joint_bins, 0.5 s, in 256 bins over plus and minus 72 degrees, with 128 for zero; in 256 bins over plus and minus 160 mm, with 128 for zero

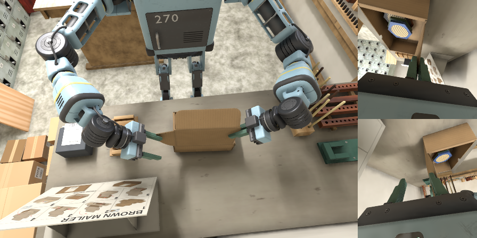R joints 96 33 -94 65 -49 58 -67, 595 -117 180, 5 71 -70, -100 8 1, 57. L joints 75 31 -54 68 102 -83 112, 563 146 174, -6 -70 -71, 100 -9 0, 6. Torso joints 504. Base. Camera 838 -39 840, -47 0 -89, 8 100 -4

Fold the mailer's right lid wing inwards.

130 135 124 152 121 116 142 133 128 128 128 127 128 128 128 1 128 128 128 128
